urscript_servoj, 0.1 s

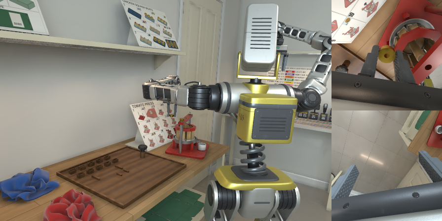R joints -22 143 53 82 -42 109 -144, 378 -244 518, 0 0 -100, 0 100 0, 110. L joints 88 42 -81 74 -94 97 23, 537 275 213, 0 0 -100, -15 -99 0, 29. Torso joints 460. Base. Camera -881 429 522, 98 -8 -20, -7 -100 4
servoj([-0.3797, 2.4948, 0.9268, 1.4356, -0.7331, 1.8992, -2.5204]) # right
rq_move(0) # right
servoj([1.5296, 0.7372, -1.4061, 1.2955, -1.6367, 1.6978, 0.4058]) # left
rq_move(189) # left
set_torso([0.460])
set_base([0.000, 0.000, 0.0000])

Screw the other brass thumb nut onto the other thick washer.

servoj([-0.3798, 2.4936, 0.9265, 1.4359, -0.7329, 1.8991, -2.5207]) # right
servoj([1.5828, 0.5609, -1.3934, 1.1329, -1.6389, 1.7402, 0.7517]) # left
rq_move(214) # left
set_base([0.000, 0.000, 0.0001])
